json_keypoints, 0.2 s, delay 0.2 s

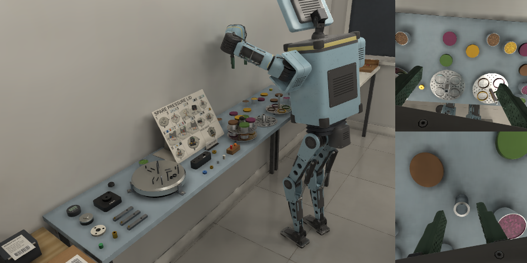R 484 -302 68, 7 3 -100, 44 -90 1, 46. L 471 200 336, 0 0 -100, 14 -99 0, 110. Base. Camera -1194 1572 895, 77 -47 -43, -55 -83 -7
{"right": {"points": [475.5, -305.2, 187.5, 469.4, -272.4, 67.6, 498.9, -331.6, 68.1]}, "left": {"points": [471.3, 199.6, 456.4, 480.6, 135.8, 336.2, 461.8, 264.4, 336.6]}, "base": [0.0, 0.0, 0.000]}

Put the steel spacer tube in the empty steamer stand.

{"right": {"points": [476.3, -305.3, 160.5, 470.6, -272.5, 40.5, 500.0, -331.8, 41.2]}, "left": {"points": [471.4, 199.7, 456.7, 480.7, 135.8, 336.5, 461.9, 264.4, 336.9]}, "base": [-0.2, 0.1, 0.000]}
